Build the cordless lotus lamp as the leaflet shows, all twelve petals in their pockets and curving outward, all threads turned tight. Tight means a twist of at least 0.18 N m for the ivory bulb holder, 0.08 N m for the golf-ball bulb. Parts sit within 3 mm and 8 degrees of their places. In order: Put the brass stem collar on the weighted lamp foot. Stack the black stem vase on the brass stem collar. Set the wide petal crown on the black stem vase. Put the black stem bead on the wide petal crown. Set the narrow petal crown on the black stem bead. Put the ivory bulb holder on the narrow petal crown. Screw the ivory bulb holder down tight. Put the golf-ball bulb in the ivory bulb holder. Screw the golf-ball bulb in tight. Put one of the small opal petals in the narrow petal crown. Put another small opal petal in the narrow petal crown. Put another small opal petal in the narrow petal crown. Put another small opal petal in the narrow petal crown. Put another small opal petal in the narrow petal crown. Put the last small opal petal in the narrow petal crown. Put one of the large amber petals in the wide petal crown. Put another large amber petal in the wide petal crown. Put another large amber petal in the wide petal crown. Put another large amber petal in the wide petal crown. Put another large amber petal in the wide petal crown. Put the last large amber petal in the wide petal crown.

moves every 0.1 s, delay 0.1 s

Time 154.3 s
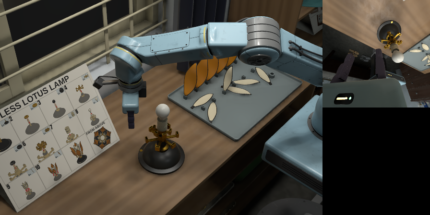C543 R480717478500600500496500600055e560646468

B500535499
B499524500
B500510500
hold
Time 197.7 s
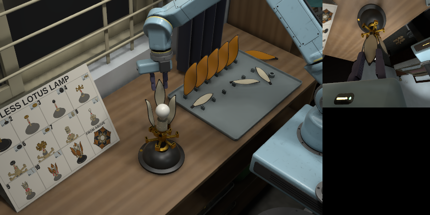C543 R505723513508597475597498524026e571632530

R501506488
R502503495
R501501498
R500500500
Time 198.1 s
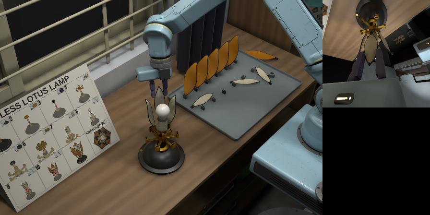C543 R505724508509596475597498524026e570632529

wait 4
R500501500
R500503500
R500504500500499500500
R500503500
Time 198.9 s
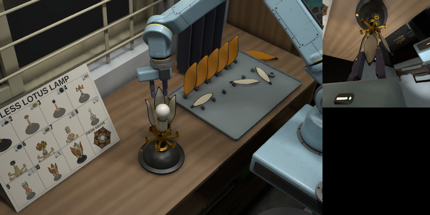C543 R505725508509596475597498524026e569632529

R500503500
R500504500
R500505500
R500505500
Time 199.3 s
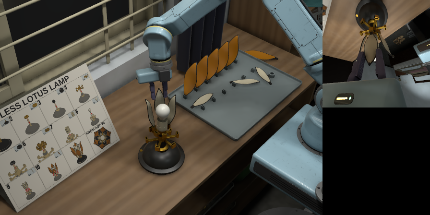C543 R505727508509596475597498525026e569633529

R500505500
R500505500
R500505500
R500505500
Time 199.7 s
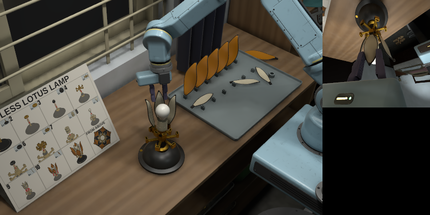C543 R505729508509596475597498525026e568634530

hold
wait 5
R500500501
hold
hold
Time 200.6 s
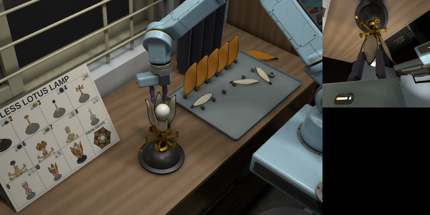C543 R505730509509596475597498525026e567635530

hold
R501500500500500500510
R502500500500500500504
hold
hold
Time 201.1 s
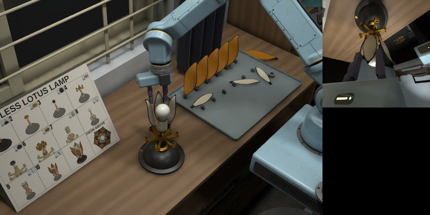C543 R506730509509596475597498525034e568635530

hold
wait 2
R499493502
R499484505
R501477509
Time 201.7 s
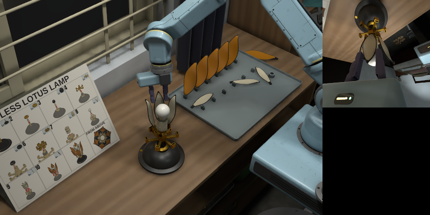C543 R506729509509596475597498525030e568634530

R506475514500501500512
R517484522501505501500
R529495530502510501500
R537504535502516501500
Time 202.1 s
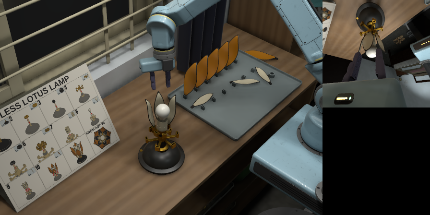C543 R509720515507597475598498522040e575629531

R541510538503522502500
R543514539503525503500
R543516538502525503500
R542518537501525503500
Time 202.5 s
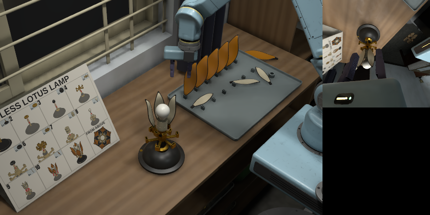C543 R527724532497598479600501490042e590622534

R543520538501525503500
R542521537500525504500
R541522536499525504500
R542523537498525504500
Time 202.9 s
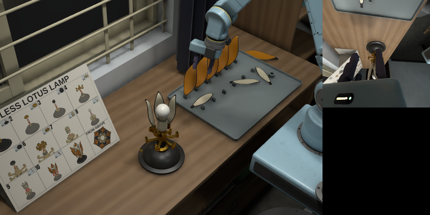C543 R545733549484597483588507453042e603620540

R541523536498525505500
R541524536497525505500
R542525537496525505500
R541526536496524506500
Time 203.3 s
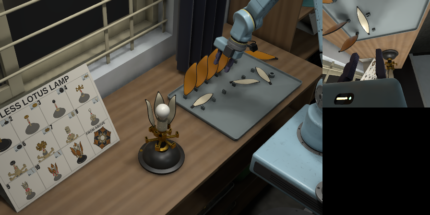C543 R564743565472595488563509423042e617625551

R540525535495524506500
R540526536494524506500
R539527536494523507500
R538527533494520506500
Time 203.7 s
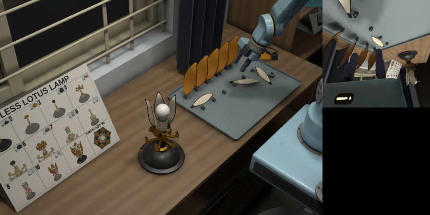C543 R582754581460591494530506405042e639638564

R535528530495516505500
R525526522497510503500
R517524514499505501500
R508518507
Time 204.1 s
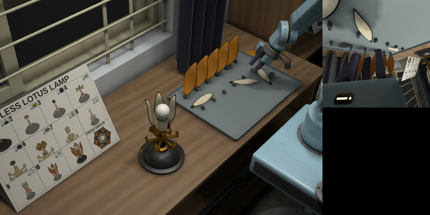C543 R596766594452588497506500400042e657653570

R503513502500500500500
R500507500
hold
hold
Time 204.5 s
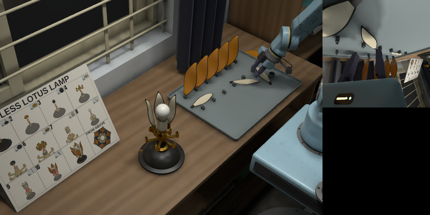C543 R599773595452587498504500400042e659659572

hold
R500500500
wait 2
R498505500500500503500
R497510500500500506500
R496515499499499509500
